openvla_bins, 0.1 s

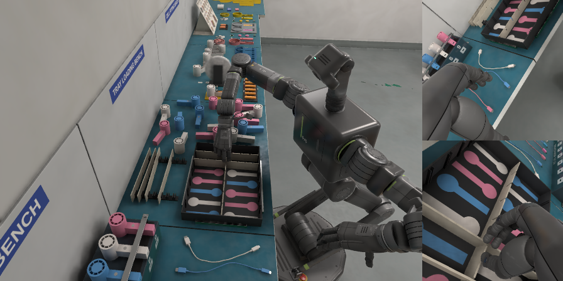R 68 73 1310, 0 73 68, -10 68 -73, 12, tips 15 33 124, 23 60 125, 6 60 125, -10 41 64, -21 39 59. L 347 285 762, -1 77 64, 82 37 -43, 96, tips 15 12 123, 21 -106 124, 4 -106 125, -13 -107 122, -28 -104 102. Base. Camera 1736, 0 -77 -64

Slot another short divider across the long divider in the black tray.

128 130 129 128 128 128 33 128 128 128 128 128 128 128 128 128 128 128 128 128 128 128 128 128 128 128 128 128 255 128 128 128 128 128 128 128 128 128 128 128 128 128 128 128 128 128 128
